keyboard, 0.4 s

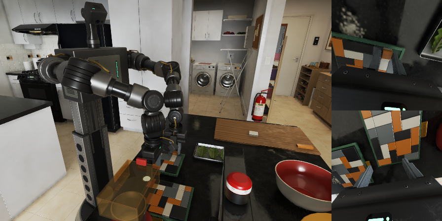R -46 484 593, 0 100 0, -30 0 -96, 82. L 48 548 820, 0 100 0, 95 0 -30, 31. Base. Camera 1496, 0 36 93, 100 0 0

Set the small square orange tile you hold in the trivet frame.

L> r2
